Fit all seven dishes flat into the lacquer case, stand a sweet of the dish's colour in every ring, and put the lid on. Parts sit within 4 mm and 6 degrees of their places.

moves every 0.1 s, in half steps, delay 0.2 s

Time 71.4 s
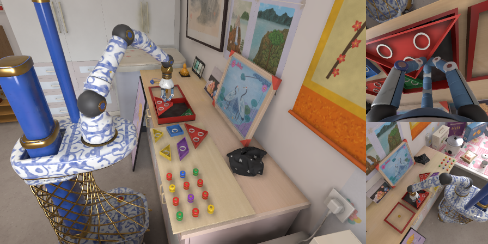C534 R478658547497600496550505587000t500491646i505504646m495504646e434552498

R500500500500500500500
hold
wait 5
R502500498498500500500
R502502498496500503500
R504510499496500503500
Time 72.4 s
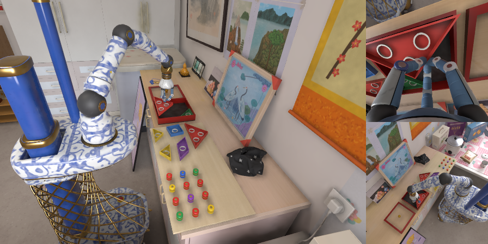C534 R478658547497600496549505587000t500491646i505504646m495504646e434552498

R504520499496500503500
R502526500
R500528498
R498530498
R498532498
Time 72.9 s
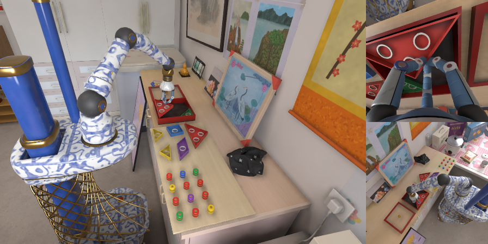C534 R479664547495600494549508587000t500491646i505504646m495504646e436556501

R498530498
R498524500
R498516500
R500510500
hold
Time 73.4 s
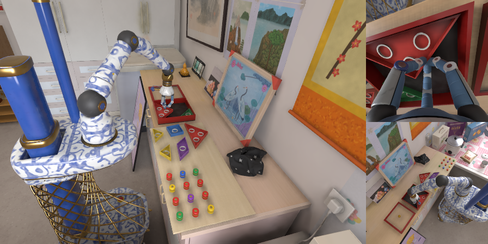C534 R478671547495600494549508587000t500491646i505504646m495504646e437560503

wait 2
Rt500511494i486491491m513492491
Rt500501500i499500500m501500500
Rt500499500i501500500m499500500
Rt500499500i501501500m499501500
Rt500498499i501500499m499500499
Rt500498499i502501499m498501499
Rt500493500i507503500m493503500
Ri507503500
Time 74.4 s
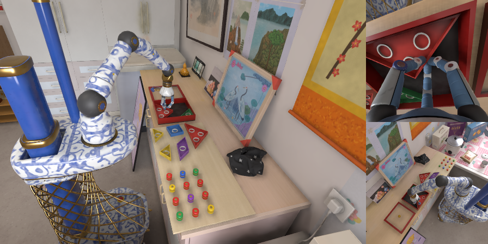C534 R478672547495600494549508587004t500488646i507506646m493506646e438560503

Rt500496501m494502501
Rt500499500i503501500
R500494500
R500484500
R500468500
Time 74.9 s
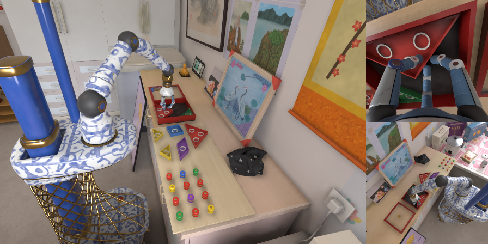C534 R478672547495600494549508587018t500482647i514509646m486509647e437560503

R500448498e486476488
R507448491e487476484
R519468479
R540486459502500500500
R563494435502500498500
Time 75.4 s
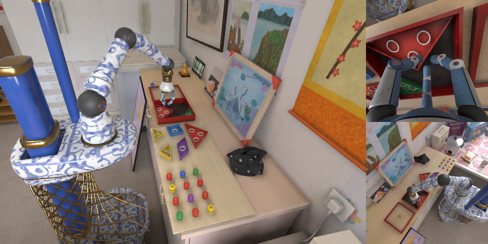C534 R479662546495600494549508587018t500482647i515509646m485509647e436554499

R580496416502500498500
R588500405502500498500
R592500402504500497500
R595500398503500495500
R593502400e547502464
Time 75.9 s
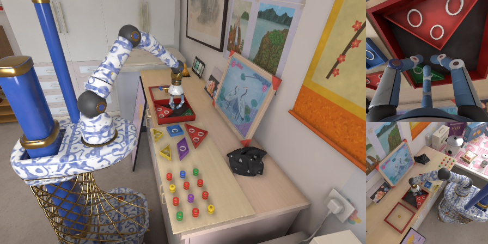C534 R498660526496600496549505587018t500482647i515509646m485509647e447551489

R593504400501500496500e551508464
R588508407503500495500e553512463
R581510412
R562508433502500498500
R538508459
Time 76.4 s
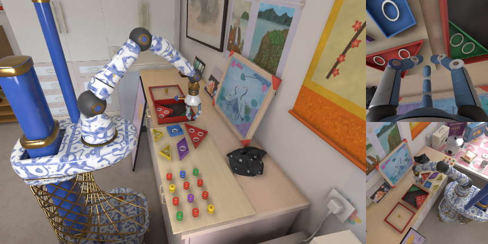C534 R523662499499600499549501587018t500482647i515509646m485509647e461553479

R519504479
R507502493
hold
hold
R500500500
